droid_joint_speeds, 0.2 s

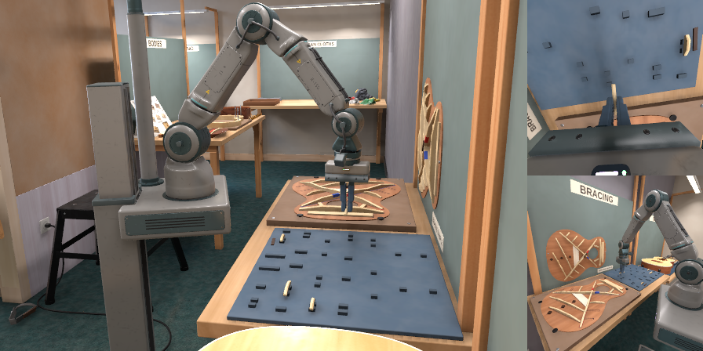R joints 17 30 -10 113 8 38 -99, 478 -200 88, 0 0 -100, -92 39 0, 5. Torso joints 564. Base. Camera 134 -1399 482, 10 97 -24, 99 -11 -3

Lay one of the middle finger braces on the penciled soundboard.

[-0.49, -0.25, -0.08, 0.25, -0.01, 0.02, 0.77, 1.00, 0.000, 0.000, 0.000, 0.00]
